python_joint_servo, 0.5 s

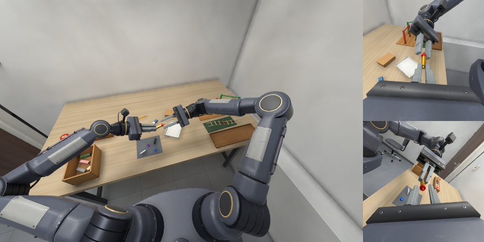R joints 20 49 33 92 38 62 24, 459 23 190, -24 95 -21, 73 32 61, 26. L joints 65 63 90 117 -41 38 138, 442 77 187, 23 -87 -44, -97 -26 0, 9. Torso joints 424. Camera 50 -10 675, 65 -9 -76, -14 -99 0
right.servo_j([0.347, 0.855, 0.583, 1.612, 0.655, 1.089, 0.410])
right.gripper.move(0.026)
left.servo_j([1.130, 1.101, 1.574, 2.035, -0.722, 0.668, 2.407])
left.gripper.move(0.009)
torso.move(0.424)

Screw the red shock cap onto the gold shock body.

right.servo_j([0.499, 0.956, 0.842, 1.615, 0.419, 0.997, -0.530])
left.servo_j([1.130, 1.102, 1.573, 2.036, -0.723, 0.667, 2.406])
left.gripper.move(0.000)
